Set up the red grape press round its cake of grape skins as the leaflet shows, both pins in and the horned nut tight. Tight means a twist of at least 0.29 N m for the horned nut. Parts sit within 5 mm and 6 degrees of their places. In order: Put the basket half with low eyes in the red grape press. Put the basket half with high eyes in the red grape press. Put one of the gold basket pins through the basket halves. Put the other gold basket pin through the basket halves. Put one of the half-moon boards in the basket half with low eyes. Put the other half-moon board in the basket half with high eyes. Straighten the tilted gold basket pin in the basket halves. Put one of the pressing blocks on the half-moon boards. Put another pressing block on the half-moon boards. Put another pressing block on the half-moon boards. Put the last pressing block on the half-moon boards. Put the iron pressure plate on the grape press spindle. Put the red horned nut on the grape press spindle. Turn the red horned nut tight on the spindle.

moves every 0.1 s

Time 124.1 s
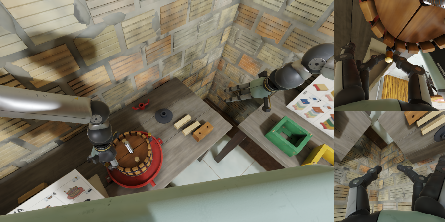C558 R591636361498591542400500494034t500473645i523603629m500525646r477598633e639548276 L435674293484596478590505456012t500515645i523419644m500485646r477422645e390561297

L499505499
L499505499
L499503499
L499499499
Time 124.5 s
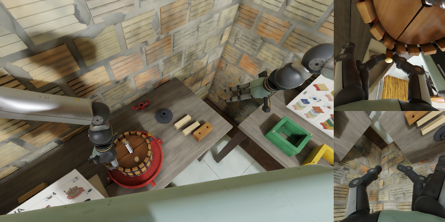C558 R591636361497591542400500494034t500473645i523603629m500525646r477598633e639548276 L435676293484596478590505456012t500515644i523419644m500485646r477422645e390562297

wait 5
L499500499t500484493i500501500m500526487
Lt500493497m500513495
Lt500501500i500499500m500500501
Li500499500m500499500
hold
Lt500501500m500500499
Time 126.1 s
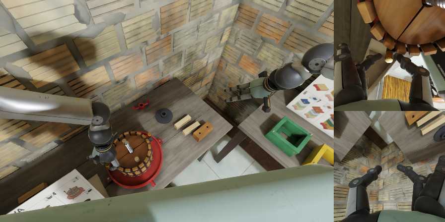C558 R591636361498591542400500494034t500473645i523603629m500525646r477598633e639548276 L435676293484596478590505456036t500527645i523407637m500473647r477407637e390562297

Lt500512500m500488500r500490493
Lt500514500i500495496m500488500r500492494
Lt500517500i500494496m500488500
L500500500t500520499m500488500
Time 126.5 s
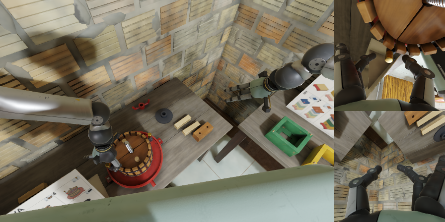C558 R591635361498591542400500494034t500473645i523603629m500525646r477598633e639548276 L435676293484596478590505456064t500541645i523404635m500459647r477398630e390562297

Lt500519499m500489500r500499499
Lt500521498i500494495m500489500
Lt500521497m500489500
Lt500522496m500488499
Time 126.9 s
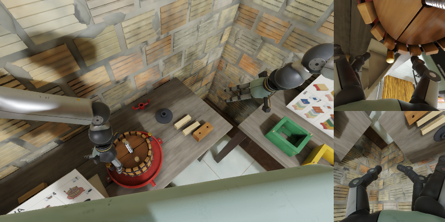C558 R591636361498591542400500494034t500473645i523603629m500525646r477598633e639548276 L435676294484596478590505456100t500564643i523398630m500446647r477399631e390562297

Lt500519496m500488499r500498498
Lt500516496m500488500
Lt500505501m500488500
Lt500500504m500490500
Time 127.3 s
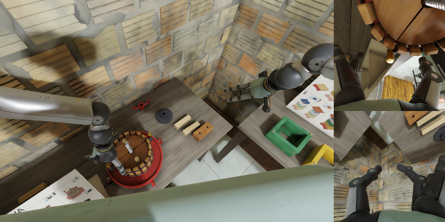C558 R591636361498591542400500494034t500473645i523603629m500525646r477598633e639548276 L435676294484596478590505456126t500579641i523397629m500430647r477399631e390562297

Lt500497504
Lt500497503
hold
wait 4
L499499499
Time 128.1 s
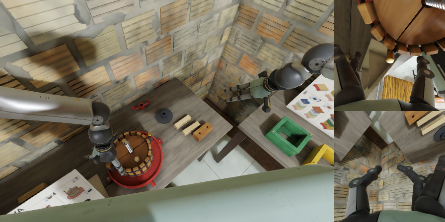C558 R591636361498591542400500494034t500473645i523603629m500525646r477598633e639548276 L435676293484596478590505456126t500576645i523397629m500426646r477399631e390562297

L499489499
L499476499
L500463499501499500500
L499453498501498500500e492466497
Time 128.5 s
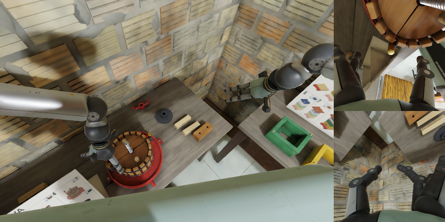C558 R591636361498591542400500494034t500473645i523603629m500525646r477598633e639548276 L435666293484596479590505457126t500576645i523397629m500426646r477399631e388556296

L488454500502495501500e488458491
L473465502503490501500e477466478
L460483504504487501500e466481467
L450500505505486501500
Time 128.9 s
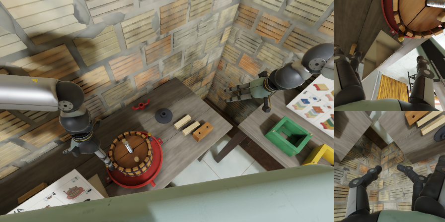C558 R591636361497591542400500494034t500473645i523603629m500525646r477598633e639548276 L425651295486597482595508470126t500576645i523397629m500426646r477399631e377542286

L447510506505486501500e466508459
L448515505505487501500
L449517504505488501500
L450517502505487501500
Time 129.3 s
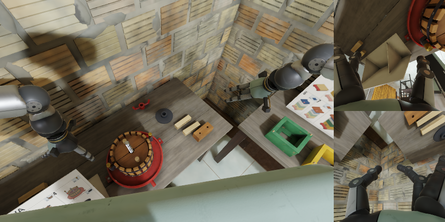C558 R591636361498591542400500494034t500473645i523603629m500525646r477598633e640548276 L402658298488598486599511490126t500576645i523397629m500426646r477399631e365546268

L451517498505486500500e481514459
Re500504501 L450518494506486500500e483518455
L450518489506487500500
L451518484505487500500
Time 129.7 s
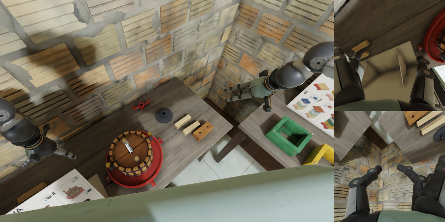C558 R591634361498591542400500494034t500473645i523603629m500525646r477598633e640548276 L380664296491599492599510512126t500576645i523397629m500426646r477399631e357551249

L454518480505486500500
L455517477505486500500
L456517474505486499500
L459517472505486499500
